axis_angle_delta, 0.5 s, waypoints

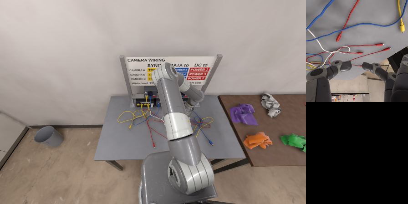R 453 -120 121, -20 44 -88, -95 -31 6, 26, tips 0 -26 158, 30 125 157, 0 23 161, -30 125 157. Base. Camera 15 146 988, 61 -9 -79, -14 -99 0

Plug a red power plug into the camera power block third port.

position: -4.2 -0.4 0.9; rotation: -0.01 0.05 1.00 36.4; gripper: 2.6; thumb: 0.0 -0.1 0.1; index: 0.0 0.0 0.0; middle: 0.0 0.0 0.0; ring: 0.0 0.1 0.0
base: 0.0 0.0 0.0
